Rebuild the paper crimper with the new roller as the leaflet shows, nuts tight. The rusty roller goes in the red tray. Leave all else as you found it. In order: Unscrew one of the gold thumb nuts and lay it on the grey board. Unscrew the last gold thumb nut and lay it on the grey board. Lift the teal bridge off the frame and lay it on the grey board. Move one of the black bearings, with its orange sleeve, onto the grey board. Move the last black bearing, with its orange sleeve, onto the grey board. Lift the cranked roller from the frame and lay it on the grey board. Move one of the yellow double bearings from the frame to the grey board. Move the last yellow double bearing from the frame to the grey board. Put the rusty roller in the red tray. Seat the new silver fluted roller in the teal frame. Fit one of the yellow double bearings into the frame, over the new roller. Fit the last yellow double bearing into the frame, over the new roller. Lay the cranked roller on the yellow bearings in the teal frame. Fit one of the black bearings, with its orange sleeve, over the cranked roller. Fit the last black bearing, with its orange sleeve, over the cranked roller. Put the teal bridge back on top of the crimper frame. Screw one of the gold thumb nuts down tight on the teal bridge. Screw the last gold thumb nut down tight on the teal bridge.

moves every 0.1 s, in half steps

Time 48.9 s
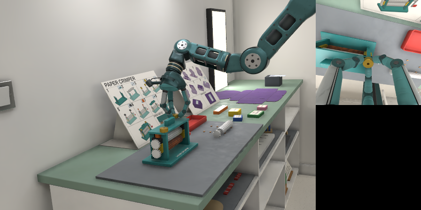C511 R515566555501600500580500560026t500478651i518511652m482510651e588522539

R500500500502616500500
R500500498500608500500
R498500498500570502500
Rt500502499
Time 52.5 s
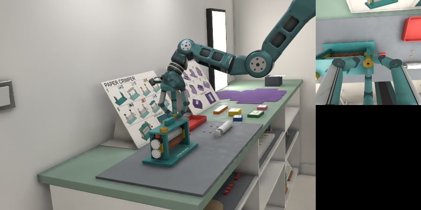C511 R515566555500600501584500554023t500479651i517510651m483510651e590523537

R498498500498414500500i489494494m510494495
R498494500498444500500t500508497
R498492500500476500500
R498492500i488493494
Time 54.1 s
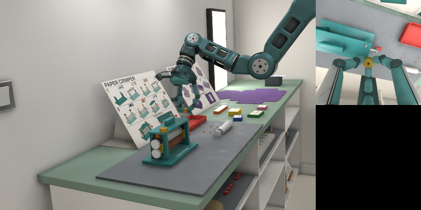C511 R527562554499600500571500570022t500481651i517510652m483510651e593525539

R588538494500528498500
R584558493500526500500
R574574494500522500500
R558584495500518498500
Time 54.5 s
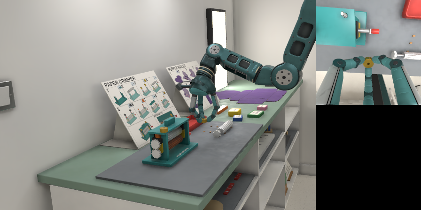C511 R543574553500600500582500557022t500481651i517510652m483510651e611535532

R539586496500514498500
R523578498
R512568500500504500500m511495495
R506552501m511495495
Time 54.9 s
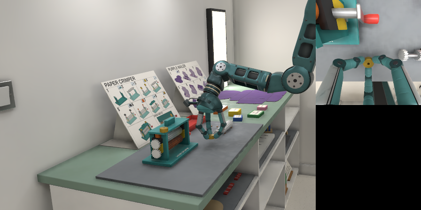C511 R548590553500600500585500552022t500481651i517510652m483510651e618538528

R504538501i487494494m511495495
R500524500i487494494m512495495
R500518498i487494494m512495495
Ri487494494m512495495
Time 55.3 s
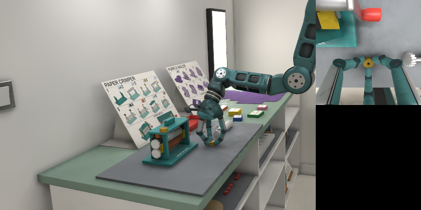C511 R548595553500600500585500552022t500481651i517510652m483510651e619538527

Ri487494494m512495495
Ri487494494m512495494
R500500500i487494494m512495494
Rt500505498i490495496m509496496
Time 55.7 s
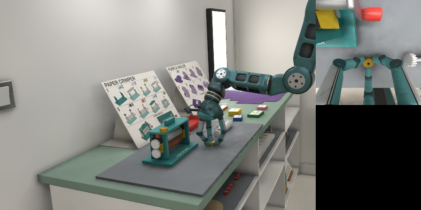C511 R548595553500600500585500552022t500481651i517510652m484510651e619538527

Rt500502499i497498499m503499499
Rt500499500i501500500m499500500
Rt500499500m499501500
R500500500500498500500t500498500i501501500m498501500
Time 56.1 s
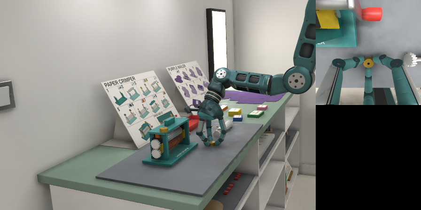C511 R548595553500600500585500552026t500479651i519511652m482510652e619538527

Rt500498500i502501500m498501500
Rt500497500i502501500m498501500
R500498500t500498500i502501500m498501500
R500490500t500498500i502501500m498501500
R500480500t500498500i502501500m498501500
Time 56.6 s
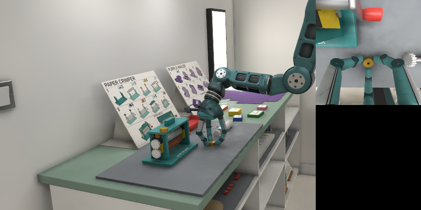C511 R548594553500600500585500553031t500476651i521512652m480512652e619538527

R498466500t500498501m498501501
R495452495500502500500
R486440488500504500500
R474434475500506500500
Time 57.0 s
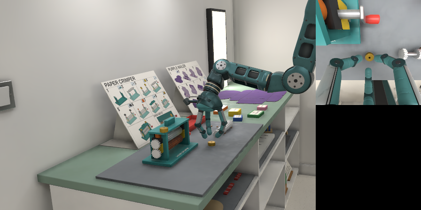C511 R547587552500600500585500552035t500474652i522513652m478513653e618538527

R457432463500510500500
R445434451500512500500
R435440441500514500500
R430448434500516500500
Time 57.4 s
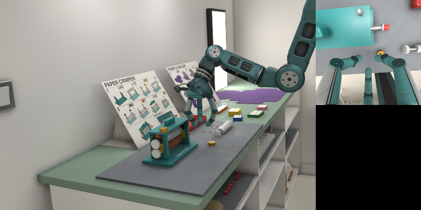C511 R536572542500600500590500544035t500474652i522513652m478513653e610536527

R428458432500516500500
R426462431500516500500
R426468431500516500500
R426472433500518500500
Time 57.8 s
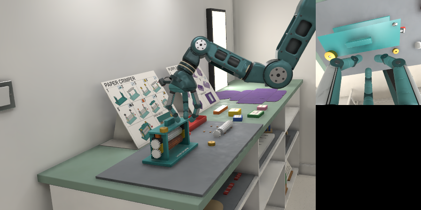C511 R521563528500600501594499534035t500474652i522513652m478513653e598531523

R433480438500516502500
R440484446500514502500
R453492456500510502500
R461494465500508502500
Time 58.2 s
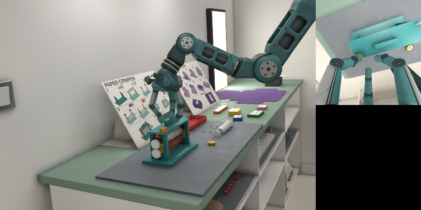C511 R509560516500600501597499524035t500474652i522513652m478513653e588525518

R474500475500506502500
R483502483
R491502492500502500500
R496500497
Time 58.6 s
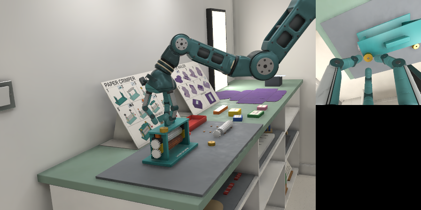C511 R504560512500600500598500521035t500474652i522513652m478513653e584523516

R500500500
hold
hold
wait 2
R500508500t500501500
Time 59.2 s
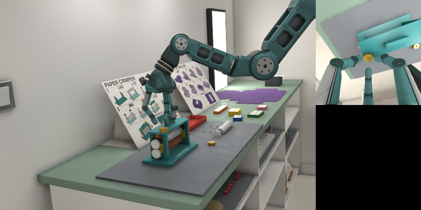C511 R504560512500600500598500521035t500474652i522513652m478513653e584523516

R502516500498502500500
R502524500
R502526502500502500500
R500524500
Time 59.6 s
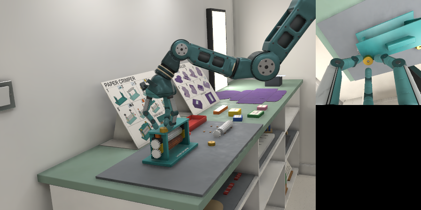C511 R504565513500600500598500519035t500475652i522513652m478513653e586524517

R500518500
hold
R500504500
hold
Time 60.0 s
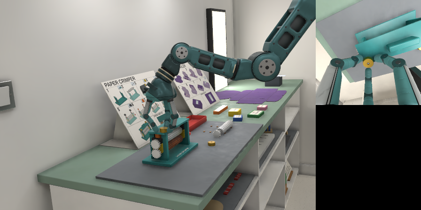C511 R504567512500600500598500519035t500475652i522513652m478513653e586524517

R500500500
Rt500503500i498499500m503498500
Rt500505500i496498500m505497500
R500500500500498500500
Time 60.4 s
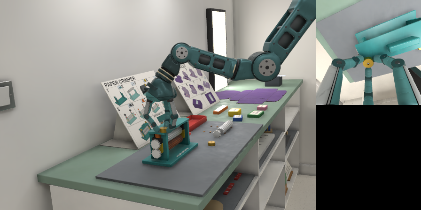C511 R504567512500600500598500519028t500478652i520512652m480511653e586524516

Rt500505500i496498500m505497499
R500500500500492500500t500500499i496498500m504498500
R502500500500454500500t500499500m501499500
R502500500500414500500t500505498i495497498m506496497
